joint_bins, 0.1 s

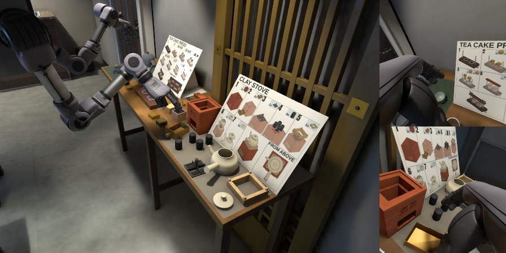R joints 9 -6 114 -45 -96 75, 459 -354 148, 33 -3 -94, 7 -100 6, 96, tips 15 -12 123, 26 105 124, 5 106 125, -11 40 66, -27 37 60. L joints 39 -13 100 -21 -91 35, 645 209 294, 30 -24 -92, -82 -56 -12, 96, tips 15 12 123, 26 -105 124, 5 -106 125, -16 -106 122, -40 -102 103. Torso joints 778. Base. Camera -120 -1111 646, 57 62 -54, 73 -68 0

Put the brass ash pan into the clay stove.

125 128 130 126 129 131 255 128 128 128 128 128 128 128 128 128 128 128 128 128 128 128 128 128 128 128 128 128 255 128 128 128 128 128 128 128 128 128 128 128 128 128 128 128 128 128 128 128
